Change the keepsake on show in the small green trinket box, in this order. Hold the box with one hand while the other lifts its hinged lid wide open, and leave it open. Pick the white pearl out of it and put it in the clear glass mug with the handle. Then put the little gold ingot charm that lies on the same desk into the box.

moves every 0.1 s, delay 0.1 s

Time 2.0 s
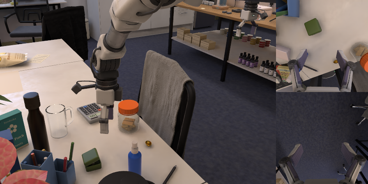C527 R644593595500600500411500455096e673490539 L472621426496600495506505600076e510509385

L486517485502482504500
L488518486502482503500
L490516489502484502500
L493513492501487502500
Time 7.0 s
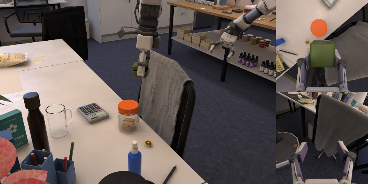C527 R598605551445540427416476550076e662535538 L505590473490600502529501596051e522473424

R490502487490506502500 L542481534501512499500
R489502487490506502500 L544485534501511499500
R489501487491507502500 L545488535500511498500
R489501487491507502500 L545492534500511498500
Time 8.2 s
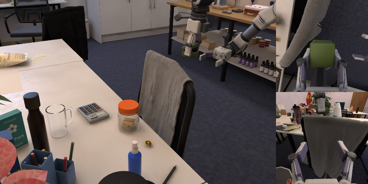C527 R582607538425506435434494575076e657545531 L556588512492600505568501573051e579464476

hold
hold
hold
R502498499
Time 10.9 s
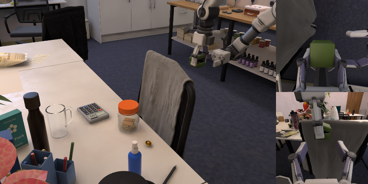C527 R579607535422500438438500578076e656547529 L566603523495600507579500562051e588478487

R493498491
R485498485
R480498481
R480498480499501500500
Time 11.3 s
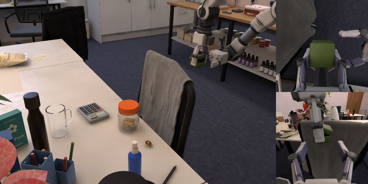C527 R574607531422500438438500578076e653547528 L567603523494600507579500562051e588478487

R483498483
R489498488
R494498493
hold
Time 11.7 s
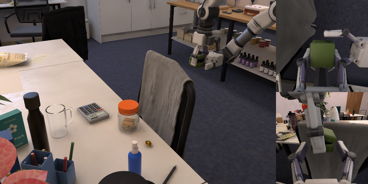C527 R567607525421499438438500579076e649548523 L566603523495600507579500562051e588478487

hold
R502499499501500500464
hold
hold
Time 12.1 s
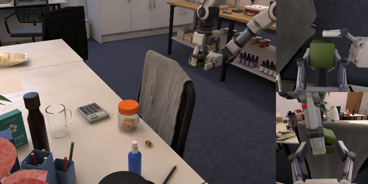C527 R567607525421500438438500579072e649547523 L566603523495600507579500562051e588478487

hold
hold
hold
L501499499500500500510
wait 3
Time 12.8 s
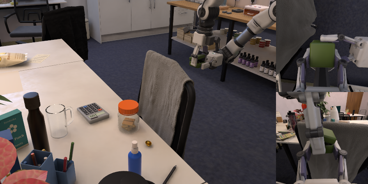C527 R567607525421500438438500579051e649547523 L566603523495600506579500562051e588478487

hold
hold
L502498499
L502495499
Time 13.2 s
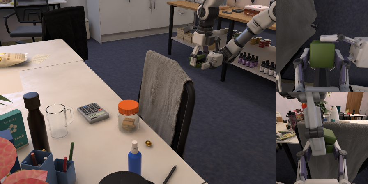C527 R567607525421500438438500579051e649547523 L566603523495600506579500562061e588478487

L502492498
L502487497
L502483497
L502484498
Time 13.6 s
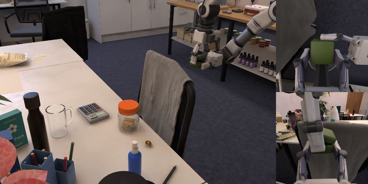C527 R567607525421500438438500579051e649547523 L567600522495600506579500562061e589476486

L502489498
hold
L502498499
L502499499500500500486
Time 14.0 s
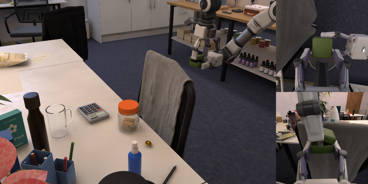C527 R567607525421500438438500579051e649547523 L567595522495600507579500562061e590472484

L501499499
hold
hold
hold
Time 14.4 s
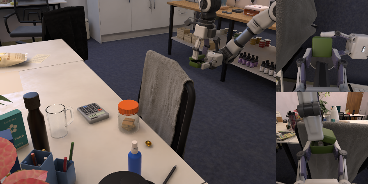C527 R567607525421500438438500579051e649547523 L567595522495600506579500562051e590472484

L500498500
L500496501
L498494504
R502499498 L496491506
L493490508
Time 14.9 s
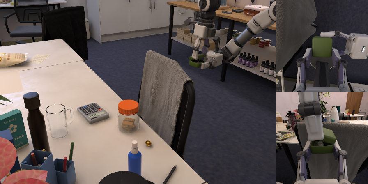C527 R567606525421500439439500579051e649547523 L567594522495600505579500562052e590472484

L492490510
L492492511
L491494512
L491497512
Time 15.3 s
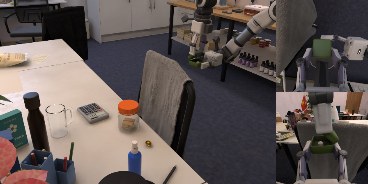C527 R567607525421500439439500579051e649547523 L564591526496600505579500562052e588471483

L491499511
L492501510
L493502509
L495502507
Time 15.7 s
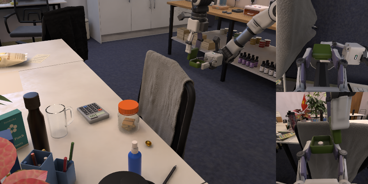C527 R567607525421500439439500579051e649547523 L560590530495600505579500562052e584473484

L497502505
hold
hold
hold
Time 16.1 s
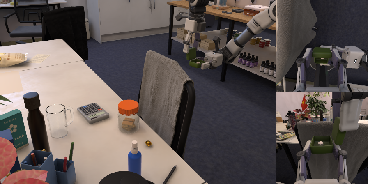C527 R567607525421500439439500579051e649547523 L559591533495600506579500562052e583475484

hold
R501498498500499501527 L500500500501500500490
hold
hold
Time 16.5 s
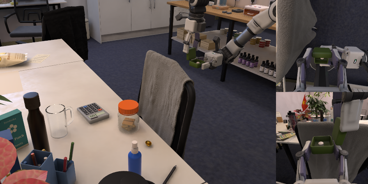C527 R567607525421500438438500579062e649548523 L558591533495600506579500562051e583475484

hold
R503498500 L500497497
R505498501 L498495495499498499500
R508498504 L494490491499496499500
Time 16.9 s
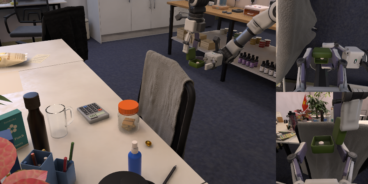C527 R567607525422500438438500578078e649548523 L558591532495600507578500562051e582475484

R511499507 L489483486498495498500
R515499510 L485476480498493498500
R519498513 L480471474498491498500
R522498515 L477469469499490499500
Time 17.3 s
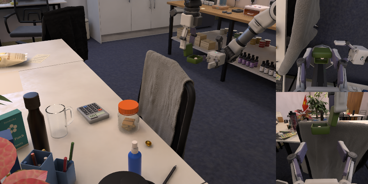C527 R572607529421500438438500579078e651547525 L552583526498600504573499569051e577469479

R524499516 L475469466499489500500
R523499517 L473473464499489500500
R523499517500500500500 L469479462499488500500
R520499515 L466485460499488501500
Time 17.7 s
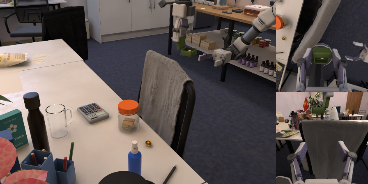C527 R582607536421500438438500579078e656546530 L540572512499600504561498579051e566458465

R516498512 L464491459499488501500
R512498508 L464496460499489501500
R509499505 L463501459499488501500
R506499502 L463505460499488501500
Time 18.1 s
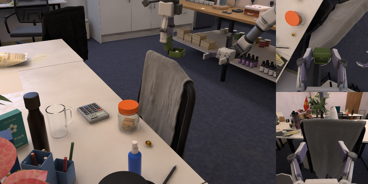C527 R588607541421500438438500579078e660546533 L525569496499600504547497588051e548455446

L463508460499488501500
L464511461498489501500
L465514461498489501500
L465516461499488501500
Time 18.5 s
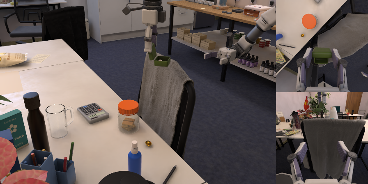C527 R588607542421500438438500579078e661546534 L508573480499600503531498595051e530463426

L466518461499488501500
L466519462499488501500
L467520462499488501500
L468522462499488501500
